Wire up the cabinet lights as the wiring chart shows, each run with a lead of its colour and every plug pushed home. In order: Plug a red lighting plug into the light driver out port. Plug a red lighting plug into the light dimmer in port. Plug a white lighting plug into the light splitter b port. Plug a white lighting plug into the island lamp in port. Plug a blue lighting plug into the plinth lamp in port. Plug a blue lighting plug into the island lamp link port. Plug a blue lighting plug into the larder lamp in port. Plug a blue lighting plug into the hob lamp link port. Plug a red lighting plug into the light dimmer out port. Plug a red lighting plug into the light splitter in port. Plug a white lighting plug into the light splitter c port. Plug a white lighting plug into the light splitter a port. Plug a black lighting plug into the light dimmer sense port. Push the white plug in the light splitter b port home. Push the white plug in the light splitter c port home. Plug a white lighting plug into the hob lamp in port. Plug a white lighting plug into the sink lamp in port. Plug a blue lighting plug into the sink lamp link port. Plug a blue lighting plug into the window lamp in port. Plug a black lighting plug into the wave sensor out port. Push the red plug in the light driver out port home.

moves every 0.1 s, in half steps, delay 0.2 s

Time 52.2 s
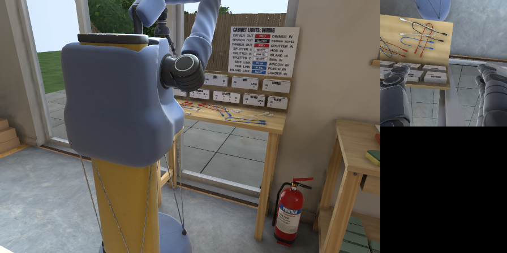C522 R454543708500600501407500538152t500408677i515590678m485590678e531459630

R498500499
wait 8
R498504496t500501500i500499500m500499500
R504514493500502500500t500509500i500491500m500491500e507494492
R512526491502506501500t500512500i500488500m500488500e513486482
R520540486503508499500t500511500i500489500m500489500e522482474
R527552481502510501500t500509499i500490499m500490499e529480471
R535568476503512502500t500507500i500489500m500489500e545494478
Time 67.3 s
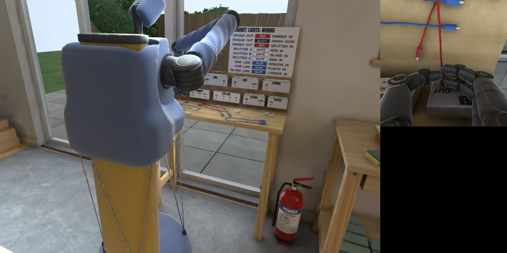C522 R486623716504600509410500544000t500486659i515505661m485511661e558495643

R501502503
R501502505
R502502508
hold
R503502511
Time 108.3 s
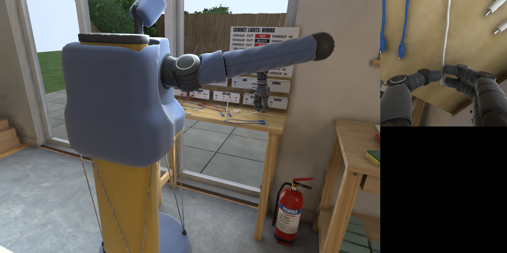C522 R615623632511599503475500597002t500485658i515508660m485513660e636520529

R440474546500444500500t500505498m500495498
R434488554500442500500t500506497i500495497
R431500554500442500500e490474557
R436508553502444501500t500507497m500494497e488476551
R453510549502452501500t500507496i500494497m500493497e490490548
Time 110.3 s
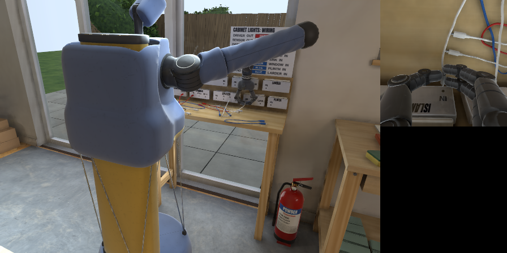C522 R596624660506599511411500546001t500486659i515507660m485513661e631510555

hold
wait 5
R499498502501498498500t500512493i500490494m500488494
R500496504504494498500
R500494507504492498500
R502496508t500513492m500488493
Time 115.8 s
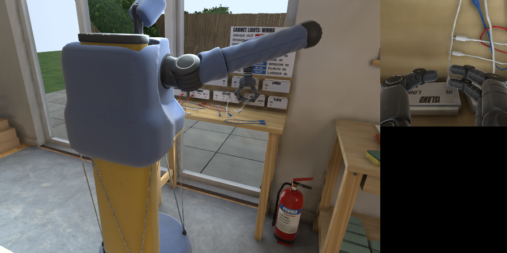C522 R599618653509599512417501556022t500477659i515522660m485521660e632510546

R508510400495548497500e510522443
R508510400494548499500e509524441
R509510398493548500500e507520437
R509510398491548499500e501502440
R508512403491548499500e496486440
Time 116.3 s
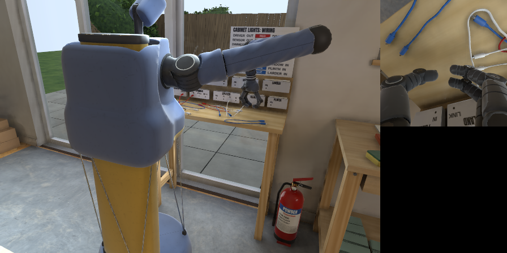C522 R601620626513599503448504585022t500477659i515522660m485521660e635515529

R508514412494546499500e493484445
R509520429494542499500e497494459
R511528451493536500500e500504477
R508530475495526501500e500506496
R505526491497518501500e501504505
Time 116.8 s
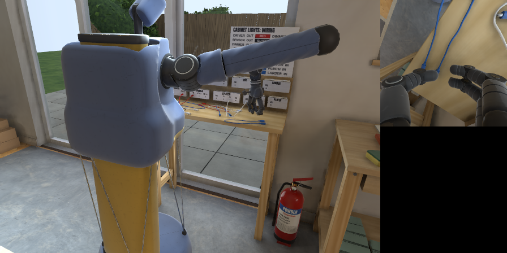C522 R604625606512599494485508599022t500477659i515522660m485521660e634514516

R504518498498512499500
R503512499498506499500
hold
hold
hold
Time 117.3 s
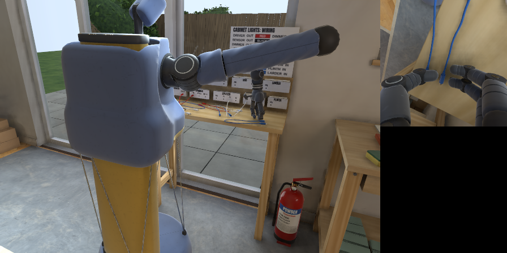C522 R606630604511599490495510599022t500477659i515522660m485521660e634515518

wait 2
R500502500
R503506502
R504508500
R505508499
R505508499500500500500
R505508499
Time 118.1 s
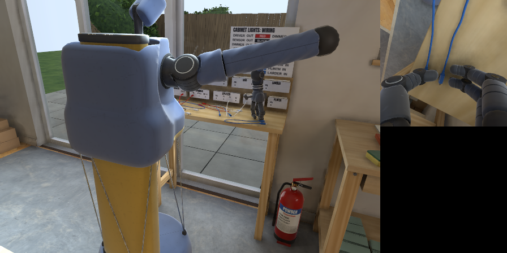C522 R607631605511599490495510599022t500477659i515522660m485521660e635515518

R503506499
R501504498
R501504498
R503506499
R503506499
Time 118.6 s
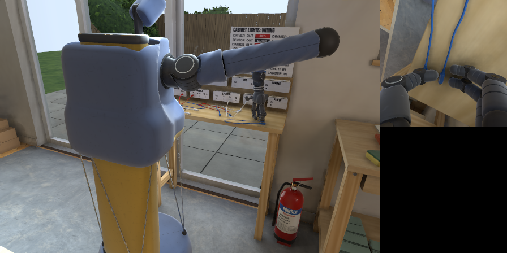C522 R608633605511599490495510599022t500477659i515522660m485521660e635517517

R501506498
R501506498
R498500499
R497498498i500500501
hold
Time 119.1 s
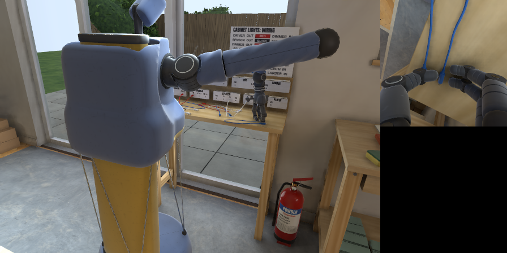C522 R609634605511599491495510599022t500477659i515521659m485521660e635517517

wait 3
Rt500504500i500496500m500496500
Rt500505500i500495500m500495500
Ri500495500
Rt500504500i500495500m500495500
Rt500503500i500495500m500495500
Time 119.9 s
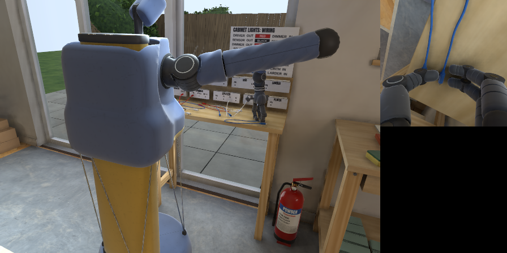C522 R609633605511599490495510599015t500481659i515518660m485518660e635517517

Rt500503500i500495500m500495500
Rt500503500i500495500m500495500
Rt500504500i500495500m500495500
Rt500501500i500495500m500499500
Rt500499500i500494500m500500499
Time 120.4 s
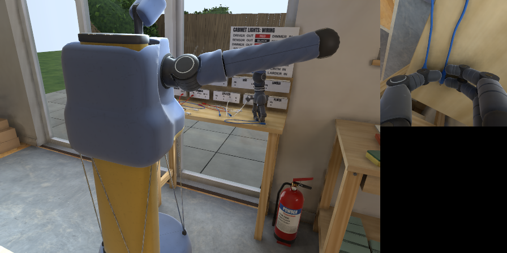C522 R609633605511599490495510599004t500485659i515511660m485512660e635517517

R497502498t500501499i500499499m500498499
Rt500504497i500498498m500496498
R498502499
hold
Rt500505497i500497498
